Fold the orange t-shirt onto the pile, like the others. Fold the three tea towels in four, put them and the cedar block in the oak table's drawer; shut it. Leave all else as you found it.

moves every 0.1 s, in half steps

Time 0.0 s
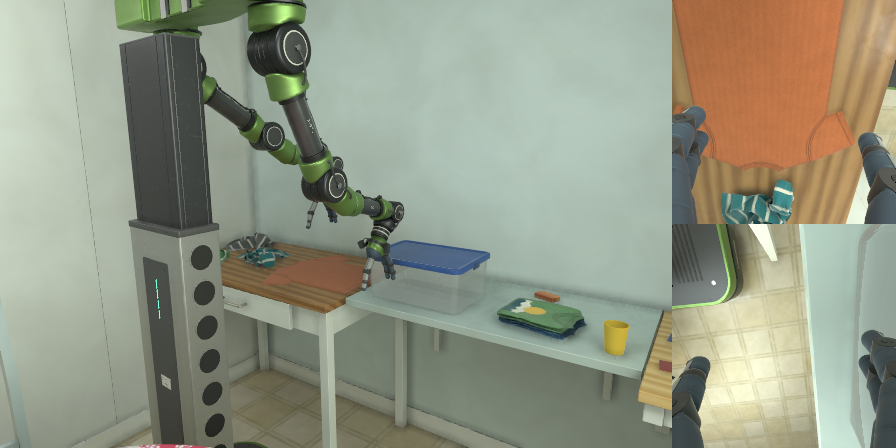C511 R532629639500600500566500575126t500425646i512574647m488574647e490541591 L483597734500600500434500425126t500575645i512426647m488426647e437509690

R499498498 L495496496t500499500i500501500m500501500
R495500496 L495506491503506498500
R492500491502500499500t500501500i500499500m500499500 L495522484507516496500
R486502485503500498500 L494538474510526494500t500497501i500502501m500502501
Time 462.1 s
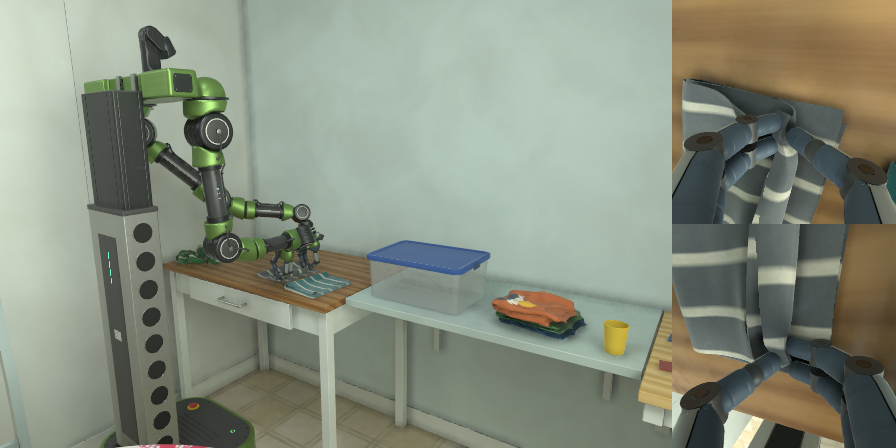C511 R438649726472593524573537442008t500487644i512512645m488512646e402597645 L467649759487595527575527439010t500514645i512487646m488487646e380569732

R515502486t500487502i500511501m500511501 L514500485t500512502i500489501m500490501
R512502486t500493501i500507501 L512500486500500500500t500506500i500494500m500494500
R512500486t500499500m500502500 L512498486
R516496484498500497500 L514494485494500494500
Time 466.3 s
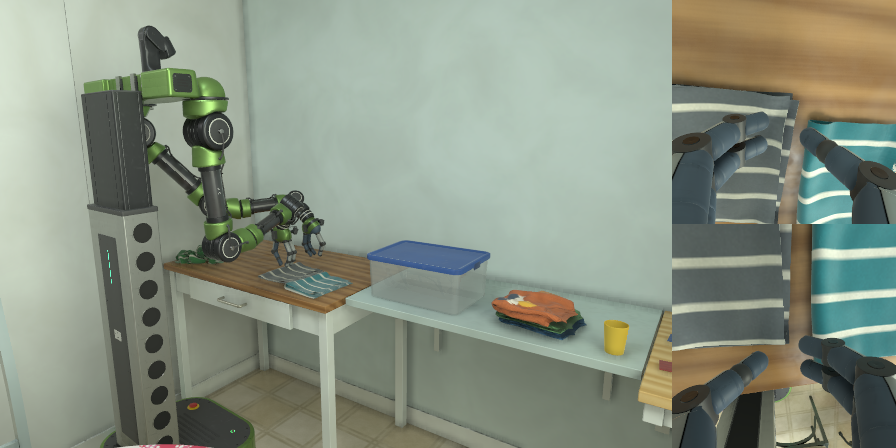C511 R445633718507600495578491437027t500478646i512521647m488521646e402597646 L475633752514599502575491434027t500522645i512479647m488479646e373575734

hold
hold
hold
R497494499 L497494499
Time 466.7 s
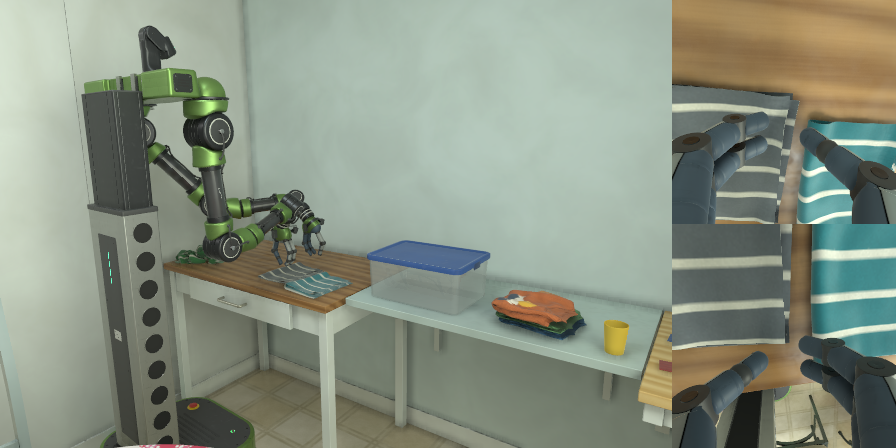C511 R445632718507600494578491438027t500478646i512521647m488521646e402597646 L475632753514599502575491434027t500522645i512479647m488479646e373575734

R497482499e501482502 L497480499e503482501
R497464499e501464502 L497462499e503464501
R497444499e502450503 L497444499e503448501
R497436499e503446505 L496436498e503444501
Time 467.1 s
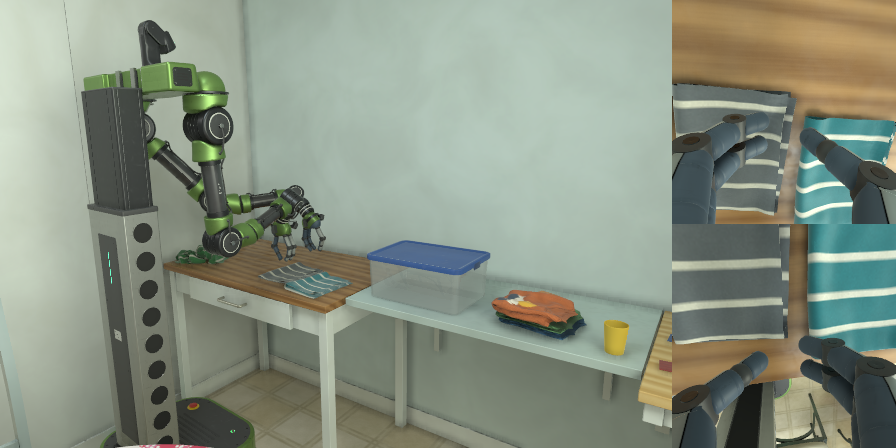C511 R445626718507600494578491438027t500478646i512521647m488521646e402593646 L475626753514599502575491434027t500522645i512479647m488479646e373571734

R497436499e503446505 L496436498e503444501
R498442501e502446503 L497440499e503444501
R497448499e501446502 L497448499e503444501
R497460499e500448500 L497460499e503444501
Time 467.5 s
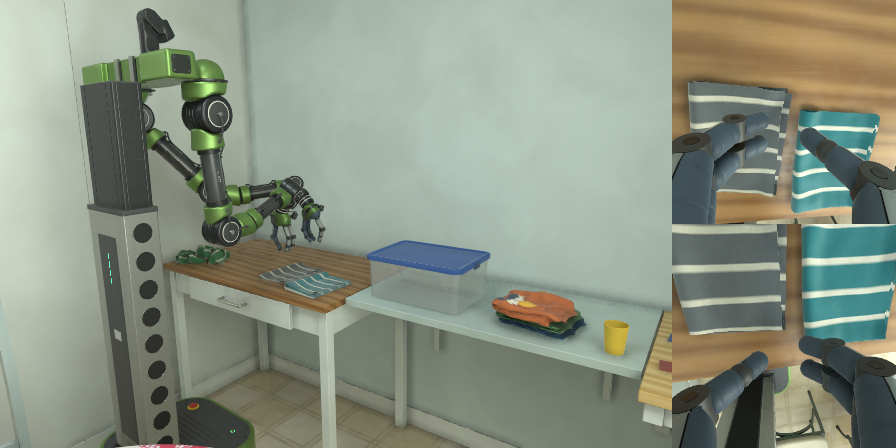C511 R445617718507600494578491438027t500478646i512521647m488521646e402584646 L475617753514599502575491434027t500522645i512479647m488479646e373562734

L497476499
hold
hold
hold
B500502501
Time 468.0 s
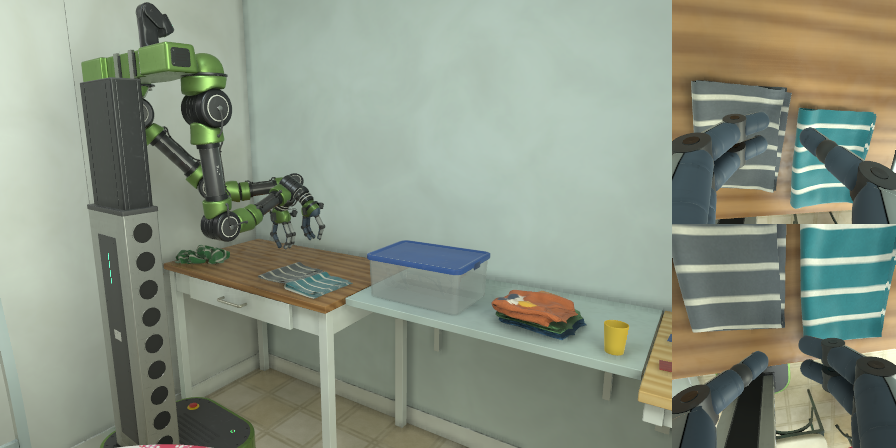C511 R445615718507600494578491438027t500478646i512521647m488521646e402580646 L475615752514599502575491434027t500522645i512479647m488479646e373557734

B503511507
B506527516
L493498504500500500500 B509542525
L488498512 B511551530
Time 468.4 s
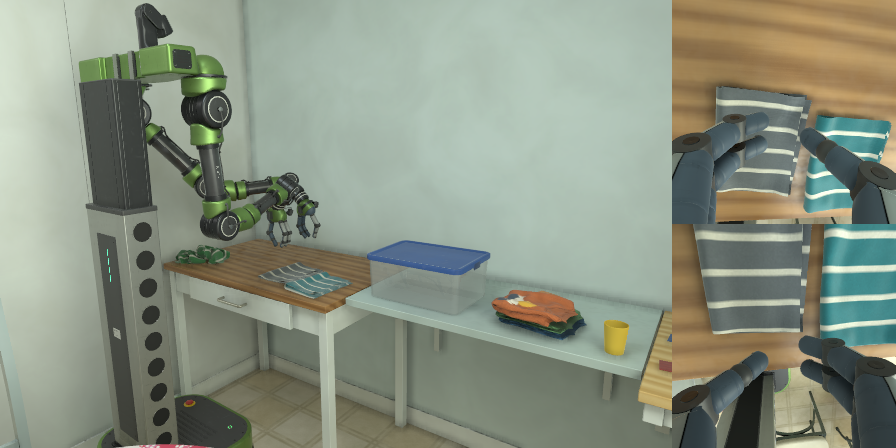C511 R438615729506600495580492441027t500478646i512521647m488521646e397580656 L467615764513599503577492437027t500522645i512479647m488479646e364558743

B512553531
B511548527
B508535520
B504518511
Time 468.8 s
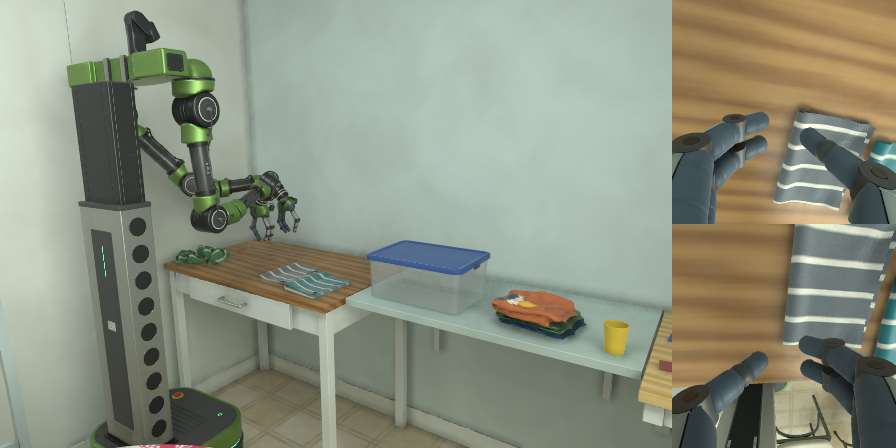C511 R418615755508600494584490447027t500478646i512521647m488521646e385580676 L444615792514599503582490443027t500522645i512479647m488479646e346557760

hold
hold
hold
L496500505
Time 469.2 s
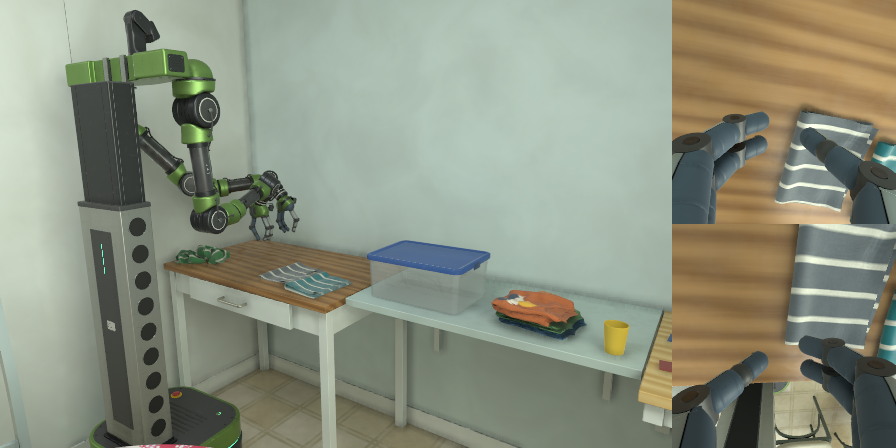C511 R419615753507600495585492447027t500478646i512521647m488521646e384580677 L445614791513599504582492443027t500522645i512479647m488479646e345557761

hold
hold
hold
hold
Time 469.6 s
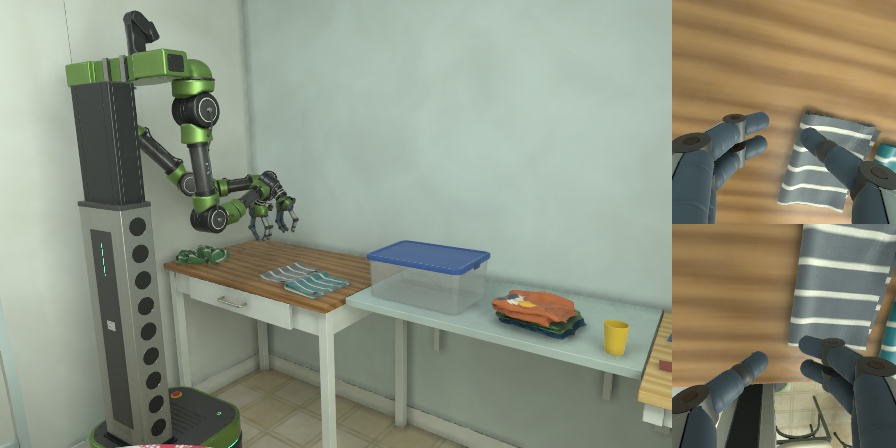C511 R418615755508600495585491448027t500478646i512521647m488521646e384580677 L443615793513599504582491444027t500522645i512479647m488479646e345557761

hold
hold
hold
hold
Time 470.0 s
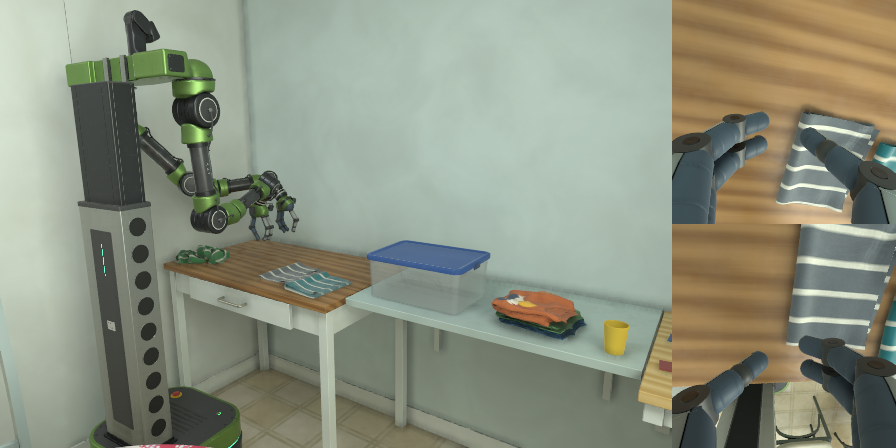C511 R419615754507600495585491448027t500478646i512521647m488521646e384580677 L444615792513599504582492444027t500522645i512479647m488479646e345557761

R492508507505484492500 L486486523524520493500
R487518513507468484500 L474476546549540485500
R481526516511456479500 L465468563568558481500
R478528518512450477500t500499500i500501500m500501500 L459466569574564479500
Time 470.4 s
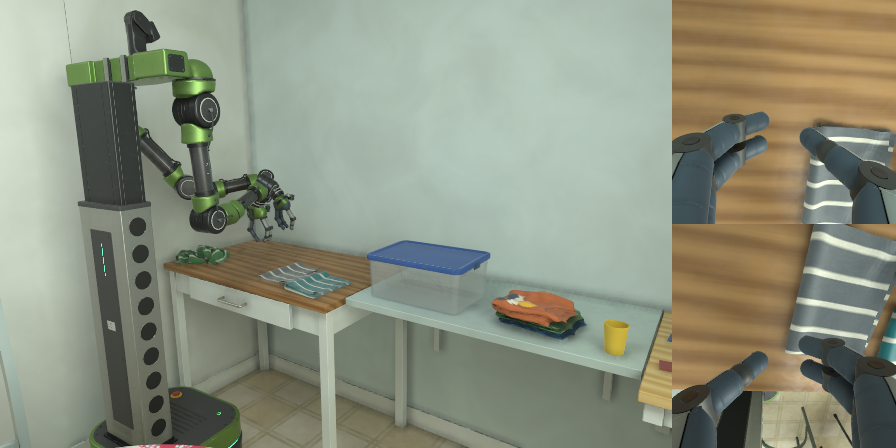C511 R418617756514599500590487459027t500478646i512521647m488521646e383580676 L441612798521595521571500430027t500522645i512479647m488479646e340561760

R476528519513450478500 L459466569576566483500
R476528519511448479500 L459468569575568485500
R476526522511448479500i500501500 L460468566574568488500
R475526520511446479500t500499500i500501500m500501500 L459470564573570489500
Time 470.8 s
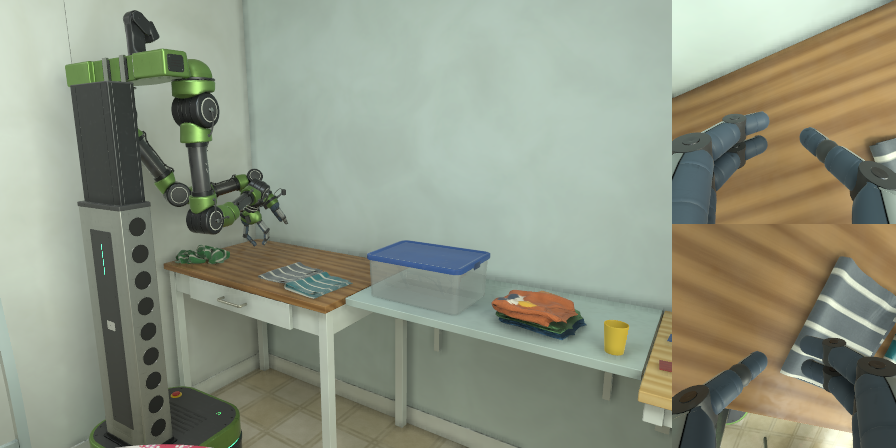C511 R414622760524596512596477485028t500477646i512522647m488522647e382580673 L436606810543578546541528414027t500522645i512479647m488479646e330568757

R473524521509446480500 L458474562570570493500
R472524519509446480500i500501500m500501500 L455474562571572495500
R473522521510446482500 L456476559571572497500
R471522522509446483500t500499500i500501500m500501500 L455480557569574498500
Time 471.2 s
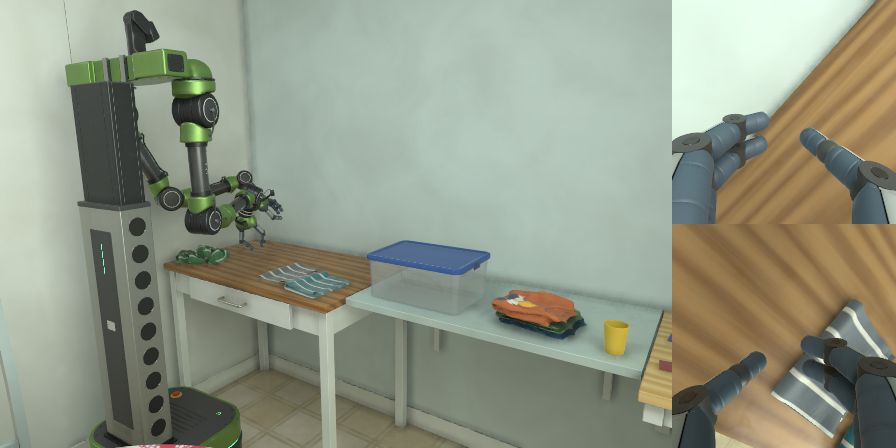C511 R410626764529592525593467513030t500476646i512523647m488523647e381580671 L429602821566556551509561422027t500522645i512479647m488479646e321572757

R471518522509446483500 L456482554567574502500
R469518523507444484500i500501500m500501500 L455484553566574505500
R469516523507444484500 L455486550565574508500
R469514523505442485500t500499500i500501500m500501500 L454490548563574509500t500501500i500499500m500499500
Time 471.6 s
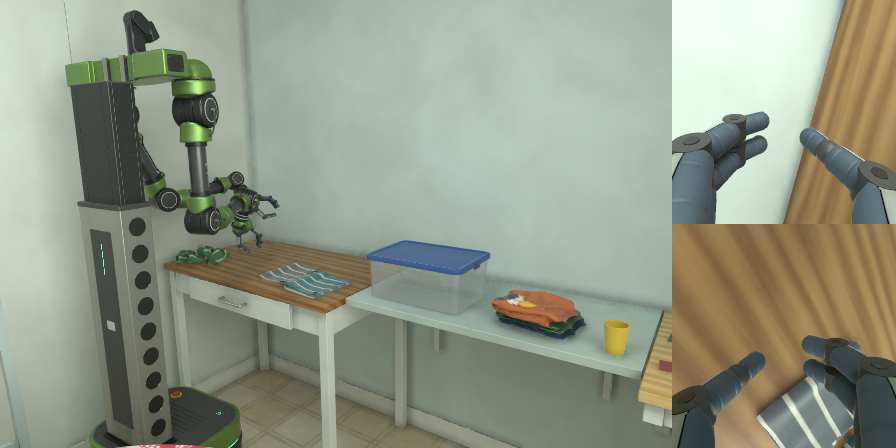C511 R406629767528588537583458536032t500475646i512524647m488524647e381580670 L423599829582541539483583447027t500522645i512479647m488479646e316573759

R468512524506442487500 L453492547563576511500
R468510524506442487500m500501500 L452494545559576513500
R465510523504442488500 L453496542559576516500
R462508523503442486500t500499500i500501500m500501500 L451498539558576519500
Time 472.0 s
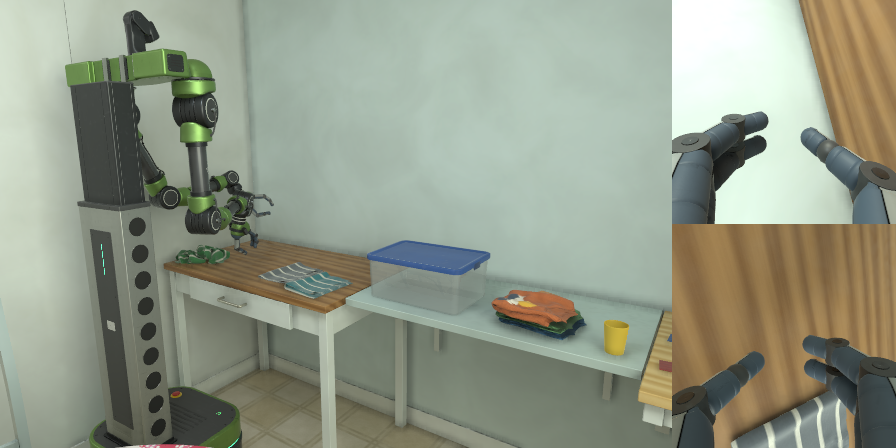C511 R400631772520585549561450562033t500474646i512524647m488525647e381580671 L415598837592537512463593496028t500523645i512478647m488478646e316571765

R459506522502442487500 L453498538557578522500
R457506521503442489500m500501500 L451496534554578524500
R454506521501440490500 L452494533551578528500
R450508518501440490500t500499500i500501500m500501500 L451494531550578529500
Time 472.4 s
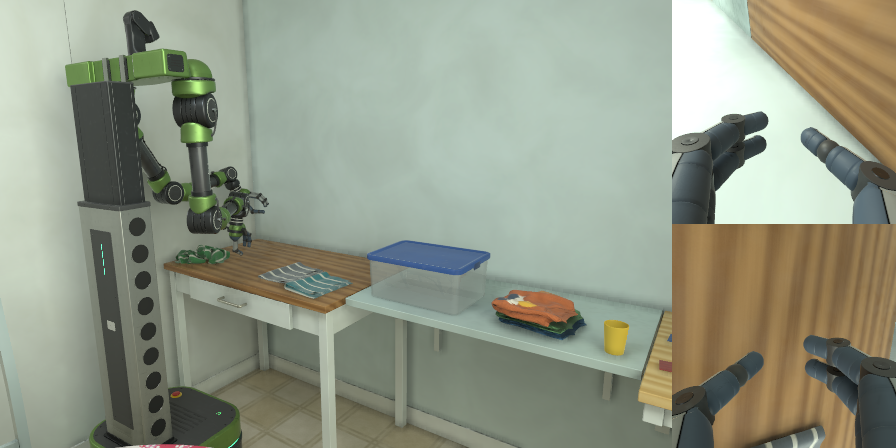C511 R393632776508583555533446577035t500473646i512525647m488526647e381580674 L407598843586549485460582542028t500523645i512478647m488478646e317567773

R446506518500440488500 L454494528548578530500
R444506519500440488500 L452496524547578532500
R441504519498440489500 L452496522544578534500
R440504517497440490500t500499500i500501500m500501500 L451494520543578537500i500499500
